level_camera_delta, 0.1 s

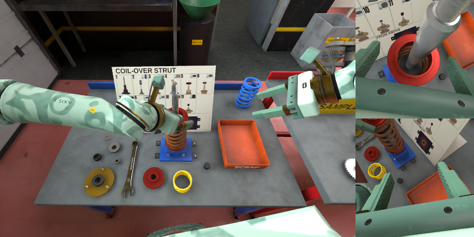R 233 329 297, -64 71 31, 42 -1 91, 70. L -9 392 308, 40 70 59, 82 1 -57, 104. Base. Head -10 53. Camera 643, 0 80 60, 100 0 0

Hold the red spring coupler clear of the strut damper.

R500500500 L500498500500500500460 E501500
